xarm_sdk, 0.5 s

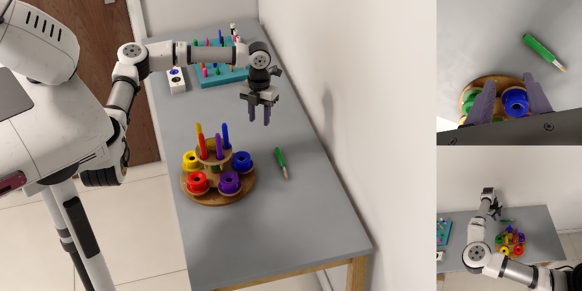R 777 95 138, -9 -6 -99, 45 -89 1, 40. Base. Camera -19 -1097 1334, 35 66 -67, 83 -54 -10
arm.set_servo_cartesian([777.0, 94.9, 137.7, 179.5, 6.3, 26.9])
arm.set_gripper_position(306)
base.move(0.0, 0.0, 0.0)

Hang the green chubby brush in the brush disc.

arm.set_servo_cartesian([809.2, 56.0, 88.7, 179.6, 25.5, 58.2])
base.move(0.0, -0.1, 0.0)
